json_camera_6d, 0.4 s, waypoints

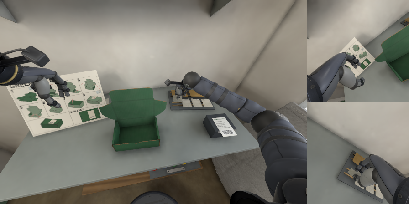R 154 -35 705, 0 70 71, 0 -71 70, 0, tips 16 38 123, 21 53 125, 4 47 125, -13 47 122, -28 49 109. L -309 -12 369, 0 71 70, 16 69 -70, 40, tips 15 -19 124, 24 -74 125, 6 -74 125, -10 -40 66, -21 -39 60. Base. Camera 1427, 0 -71 -71
{"right": {"position": [0.154, -0.035, 0.705], "rotation": [-1.000, -0.001, 0.003, 0.003, -0.713, 0.701], "gripper": 0.000, "thumb": [0.016, 0.038, 0.123], "index": [0.021, 0.053, 0.125], "middle": [0.004, 0.047, 0.125], "ring": [-0.013, 0.047, 0.122], "little": [-0.028, 0.049, 0.109]}, "left": {"position": [-0.309, -0.012, 0.369], "rotation": [0.987, -0.111, 0.117, 0.161, 0.693, -0.703], "gripper": 0.040, "thumb": [0.015, -0.019, 0.124], "index": [0.024, -0.074, 0.125], "middle": [0.006, -0.074, 0.125], "ring": [-0.010, -0.040, 0.066], "little": [-0.021, -0.039, 0.060]}, "base": [0.000, 0.000, 0.000]}

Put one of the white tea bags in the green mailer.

{"right": {"position": [0.126, 0.049, 0.585], "rotation": [-0.995, 0.071, -0.070, -0.100, -0.706, 0.701], "gripper": 0.000, "thumb": [0.016, 0.047, 0.120], "index": [0.020, 0.046, 0.123], "middle": [0.004, 0.043, 0.123], "ring": [-0.013, 0.048, 0.122], "little": [-0.028, 0.049, 0.109]}, "left": {"position": [-0.309, -0.011, 0.368], "rotation": [0.987, -0.111, 0.118, 0.162, 0.694, -0.701], "gripper": 0.040, "thumb": [0.015, -0.019, 0.124], "index": [0.024, -0.074, 0.125], "middle": [0.006, -0.073, 0.125], "ring": [-0.010, -0.040, 0.066], "little": [-0.021, -0.039, 0.060]}, "base": [0.000, 0.000, 0.000]}
